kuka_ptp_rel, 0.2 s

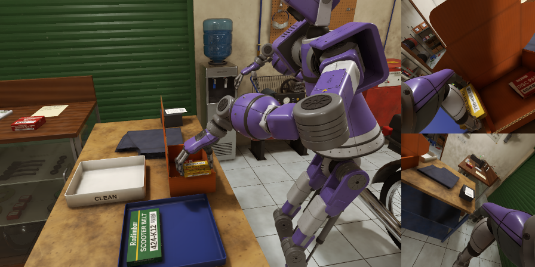R joints -24 36 74 122 77 -88 -20, 214 -511 1032, 0 0 -100, 100 0 0, 96, tips 15 -12 123, 21 106 124, 4 106 125, -13 107 122. L joints 80 65 -84 124 34 -69 84, 456 223 955, 2 -8 -100, -98 -22 0, 80, tips 15 -1 125, 21 -96 126, 4 -96 125, -12 -96 122. Torso joints 497. Camera 395 989 1402, 5 -92 -40, -100 -5 -3

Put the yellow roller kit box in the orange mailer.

R: PTP_REL {A1 0.04, A2 0.04, A3 0.23, A4 0.06, A5 0.17, A6 -0.08, A7 0.06}
L: PTP_REL {A1 1.67, A2 -8.06, A3 -0.69, A4 -2.21, A5 -0.52, A6 -5.10, A7 2.59}
L: GRIP(65.3)
SET_torso({t1 -0.9})
